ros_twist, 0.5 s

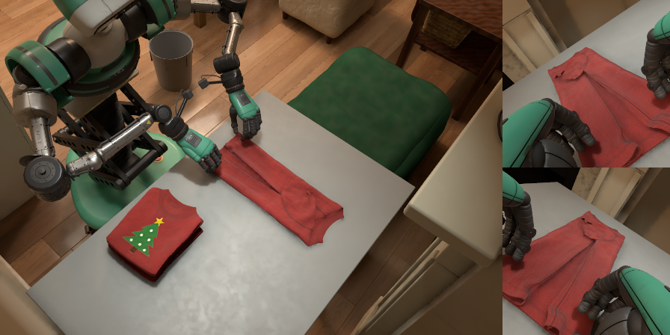R 523 -7 817, 11 20 -97, 99 9 13, 24, tips 15 27 124, 21 66 125, 4 67 125, -13 67 122, -28 69 109. L 536 126 820, 10 -21 -97, -97 20 -14, 24, tips 15 -27 124, 21 -66 125, 4 -66 126, -13 -68 122, -27 -70 109. Base. Camera 1057 -602 1952, -30 47 -83, 80 60 5

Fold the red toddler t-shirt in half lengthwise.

right_twist: {linear: {x: 0.001, y: 0.001, z: -0.019}, angular: {x: 0.01, y: -0.01, z: 0.00}}
right_gripper: {position: 0.024}
right_thumb: {thumb_x: 0.000, thumb_y: 0.000, thumb_z: 0.000}
right_index: {index_x: 0.000, index_y: 0.000, index_z: 0.000}
right_middle: {middle_x: 0.000, middle_y: 0.000, middle_z: 0.000}
right_ring: {ring_x: 0.000, ring_y: 0.000, ring_z: 0.000}
right_little: {little_x: 0.000, little_y: 0.000, little_z: 0.000}
left_twist: {linear: {x: 0.000, y: 0.000, z: -0.020}, angular: {x: 0.00, y: 0.00, z: 0.00}}
left_gripper: {position: 0.024}
left_thumb: {thumb_x: 0.000, thumb_y: 0.000, thumb_z: 0.000}
left_index: {index_x: 0.000, index_y: 0.000, index_z: 0.000}
left_middle: {middle_x: 0.000, middle_y: 0.000, middle_z: 0.000}
left_ring: {ring_x: 0.000, ring_y: 0.000, ring_z: 0.000}
left_little: {little_x: 0.000, little_y: 0.000, little_z: 0.000}
cmd_vel: {linear: {x: 0.000, y: 0.000}, angular: {z: 0.000}}
